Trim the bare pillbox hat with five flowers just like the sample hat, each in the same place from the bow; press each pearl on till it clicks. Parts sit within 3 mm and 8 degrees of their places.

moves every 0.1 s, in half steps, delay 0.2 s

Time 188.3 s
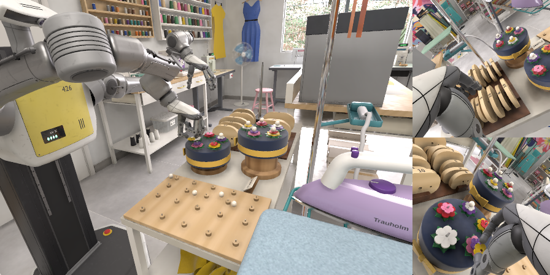C523 R483576443499600500600501491009t517533622i518569624m507548573r489544565e441499363 L490545514500600500407500537104t509510633i525388635m506387635r489387631e422547574

R506502550502482499500i500495498m500500499
R503512532502486499500t500505499r500501499
R500516515i501494498m500500498
R499514504502496501500t500505499i501495498m500500498r500501498
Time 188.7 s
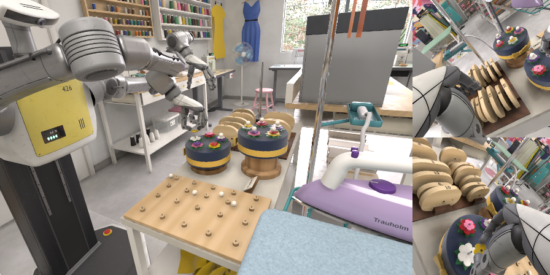C523 R485576454500600499600500503009t517533622i518569624m507548573r489545564e442501370 L490545515500600500407500537104t509510633i525388635m506387635r489387631e422547574

Rt500504499i501496499m500500499r500500499
Rt500504499m500500501r500499501
R496498499501500498500t500504499m500500502
Ri500496498
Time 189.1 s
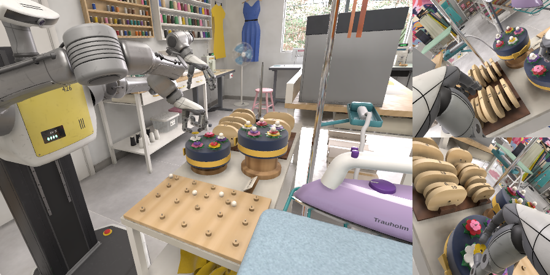C523 R485578455499600500600501505009t517533623i518569624m507548571r489545563e442502371 L490545514500600500407500538104t509510633i525388635m506387635r489387631e422547574

hold
R499500498500504500500
R499502498500510500500
R498504499500510500500
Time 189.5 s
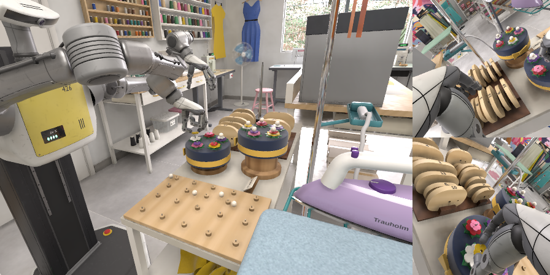C523 R485578455500600500600500505009t517533623i518569624m507548573r489544564e442502371 L490545514500600500407500537104t509510633i525388635m506387635r489387631e422547574

R498506501
R498508499498502499500
R496508499
R496508499
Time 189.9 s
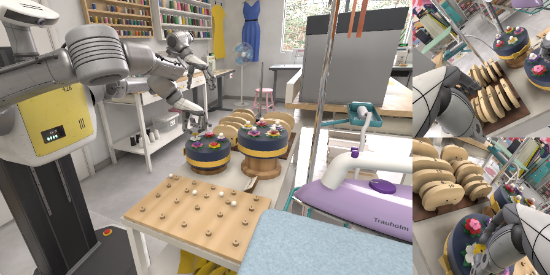C523 R485580455500600500600500500009t517533623i518568624m507548573r489544564e442503372 L490545514500600500407500537104t509510633i525388635m506387635r489387631e422547574

R498508499
R499506498
R499506498
R496504499
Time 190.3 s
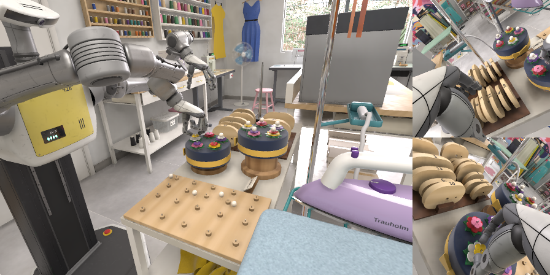C523 R485582455500600499600500500009t517533623i518568624m507548573r489544564e443504373 L490545514500600500407500537104t509510633i525388635m506387635r489387631e422547574

R498502499
hold
hold
hold
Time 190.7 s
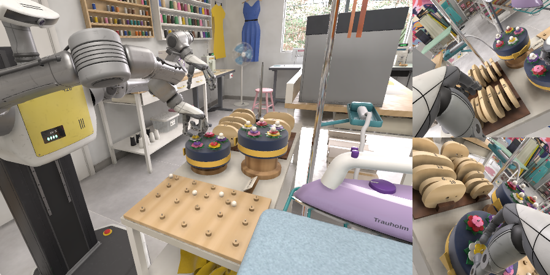C523 R485583455500600499600500500010t517532623i518568624m507548573r489544564e443504373 L490545514500600500407500537104t509510633i525388635m506387635r489387631e422547574

Rt500502499i500498499
Rt500499500i500499500
Ri500501500
R496498499t500499500
Rt500498500i500503500m500500501r500500501
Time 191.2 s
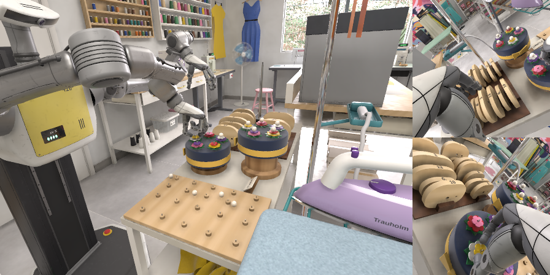C523 R485583455500600499600500500010t517532623i518568624m507548573r489544564e443504373 L490545514500600500407500538104t509510633i525388635m506387635r489387631e422547574

Rt499495500i499506500m500499504r500499504
Rt499493499i499507500m500499505r500499505
Rm500500505r500499505
hold
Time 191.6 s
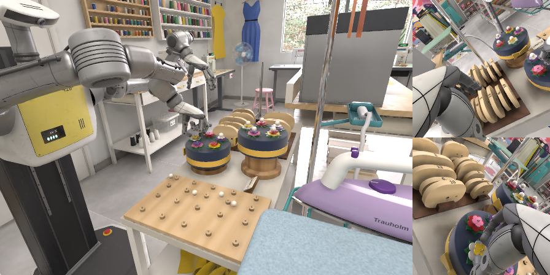C523 R485583455500600499600500500017t516527623i517574624m507547576r489544568e443504373 L490545514500600500407500538104t509510633i525388635m506387635r489387631e422547574

Rm500500502r500500502
R498492499
R498484499m500500501
R497472489
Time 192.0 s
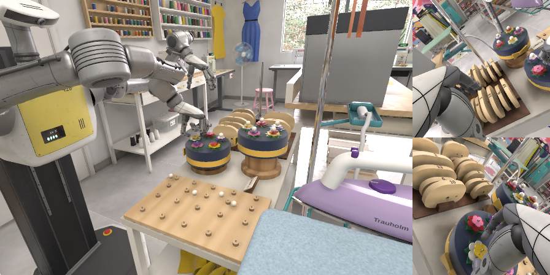C523 R485582455500600499600500500021t515524622i517576624m507547580r489543571e443504373 L490545514500600500407500538104t509510633i525388635m506387635r489387631e422547574

R497462474
R498468466
R498488472502498501500
R496504484
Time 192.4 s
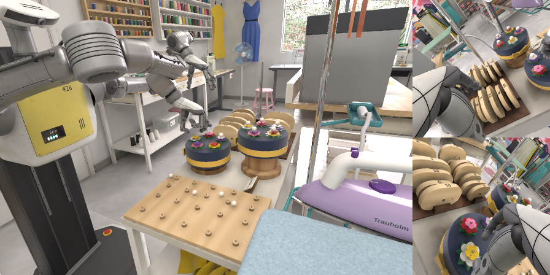C523 R485576450500600500600500500022t515524622i517577624m507547580r489543571e442500369 L490545514500600500407500538104t509510633i525388635m506387635r489387631e422547574

hold
hold
hold
hold
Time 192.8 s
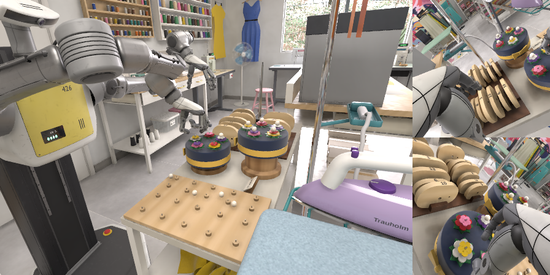C523 R485577449499600500600501501022t515524622i517577624m507547580r489543571e442501366 L490545515500600500407500537104t509510633i525388635m506387635r489387631e422547574

Rt500500501i500502501m500500501
Rt498494507i501509508m499501513
Rt496482512i503522512m498511534
Rt494471510i504529509m499541549
Rt495474504i507523503m501556540
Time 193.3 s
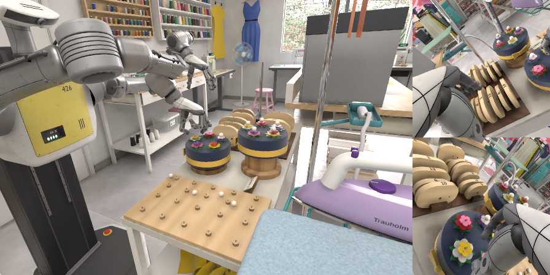C523 R485577449499600500600501501035t514517630i518588632m506548596r489543571e442501366 L490545514500600500407500538104t509510633i525388635m506387635r489387631e422547574

Ri506512499m502547518
Rt499493498i504504499m502529503
Rm501514500
Rm500507500
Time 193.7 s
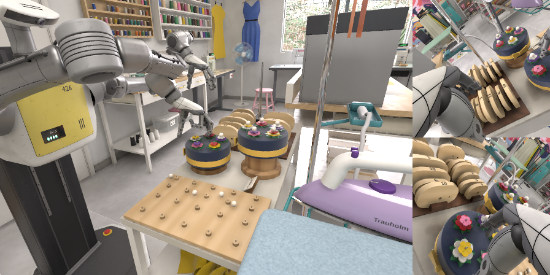C523 R485577449499600500600501501100t509492634i525609636m507606635r489543571e442501366 L490545514500600500407500538104t509510633i525388635m506387635r489387631e422547574

R498496493t501505500i501501499m500492500
R498492487t501509501i501497499m500488500
R498490472t502511501i500494499m500488500
R497492455t502510500i500494499m500491500
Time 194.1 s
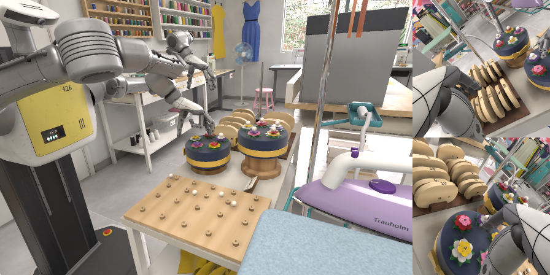C523 R485577448499600500600501501094t510495633i526607637m507604635r489543571e441500365 L490545515500600500407500538104t509510633i525388635m506387635r489387631e422547574

R496498434500498500500t502510500i500493499m500490500
R497504418t502510500i500492500m500489500e487508425
R497510405500498500500t502511500i500490500m500489500e483512418
R496516399500498500500t502511500i500489500m500489500e477514410
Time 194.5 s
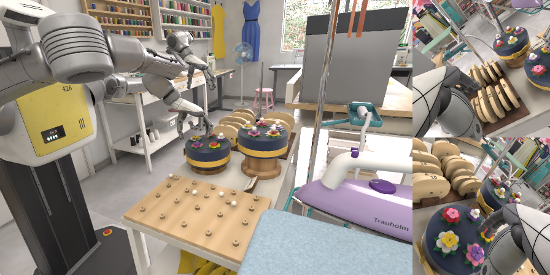C523 R485576436500600500600500502070t512508634i526597635m507592635r489543571e439500354 L490545514500600500407500538104t509510633i525388635m506387635r489387631e422547574

R496524399t502510500i500489500m500489500
R496530399498498499500t502510500i500489500m500489500
R495540403t501509500i500489500m500489500
R496548407499498502500t501509500i500489500m500495500
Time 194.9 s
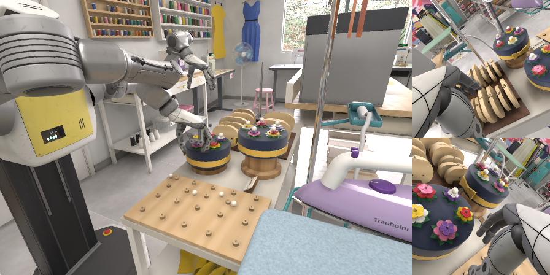C523 R485581415500600500600500503043t514521634i526583635m507577635r489543571e434503335 L490545514500600500407500538104t509510633i525388635m506387635r489387631e421547574

R497556420499498502500t500501500i500496500m500499500
R497560439500498500500t500503499i500498499m500497499r500500499
R497554462t500499500i500498500m500498500r500500501
R497544480t500503500i500496500r500500501
